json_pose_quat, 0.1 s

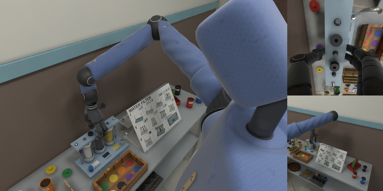R 688 -268 1040, 0 0 -100, -96 26 0, 53, tips 0 -38 176, 15 38 178, -15 38 177. Base. Camera 148 291 1822, 34 -74 -58, -91 -42 2
{"arm": {"position": [0.688, -0.268, 1.040], "rotation": [0.001, -0.607, 0.795, 0.000], "gripper": 0.053, "thumb": [0.000, -0.038, 0.176], "index": [0.015, 0.038, 0.178], "middle": [-0.015, 0.038, 0.177]}, "base": [0.000, 0.000, 0.000]}

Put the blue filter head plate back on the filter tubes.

{"arm": {"position": [0.688, -0.268, 1.036], "gripper": 0.039, "thumb": [0.000, -0.019, 0.171], "index": [0.015, 0.022, 0.175], "middle": [-0.015, 0.023, 0.174]}}
